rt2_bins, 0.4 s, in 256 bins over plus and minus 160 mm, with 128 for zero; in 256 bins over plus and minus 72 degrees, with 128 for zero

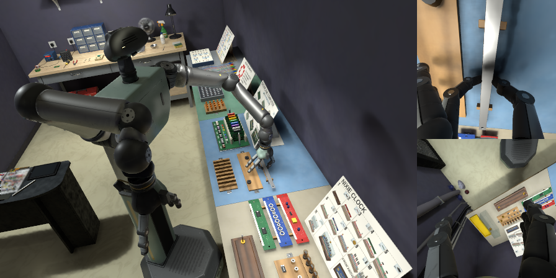R 429 -524 585, 0 0 -100, 0 100 0, 126, tips 0 -75 145, 23 74 147, 0 74 147, -23 74 147. L 526 336 25, -3 -2 -100, 89 46 -4, 14, tips 0 18 144, 23 -99 132, 0 -14 146, -23 -98 134. Base. Camera 789 -895 1188, -35 73 -59, 93 34 -13

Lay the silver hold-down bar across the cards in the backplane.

0 128 128 128 128 128 128 0 128 128 128 128 128 128 128 128 128 128 128 128 105 156 165 128 128 128 254 128 126 127 128 134 132 128 131 126 128 133 131 128 128 128
